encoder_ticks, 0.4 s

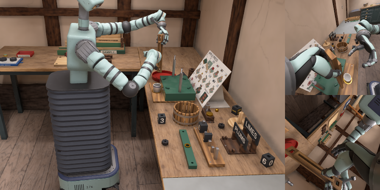R joints 47 35 -32 107 118 -57 -108, 475 33 1080, 62 75 -24, -77 63 -2, 58, tips 13 4 104, 18 74 105, 3 75 105. L joints 78 46 -39 73 136 -99 33, 544 108 1140, -40 -28 -87, -64 77 4, 28, tips 14 -16 104, 17 -55 105, 5 -59 105. Torso joints 273. Base. Camera 102 -1676 1689, 16 87 -47, 99 -16 3
2588,2450,1689,3263,3386,1398,824,58,13,4,104,18,74,105,3,75,105,2939,2575,1605,2881,3601,918,2418,28,14,-16,104,17,-55,105,5,-59,105,273,0,0,2048

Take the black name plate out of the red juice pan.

2583,2453,1695,3260,3397,1393,815,58,13,4,105,18,74,105,3,75,105,2946,2566,1600,2873,3597,917,2420,13,15,-36,99,16,-47,103,4,-47,100,273,-12,52,2089
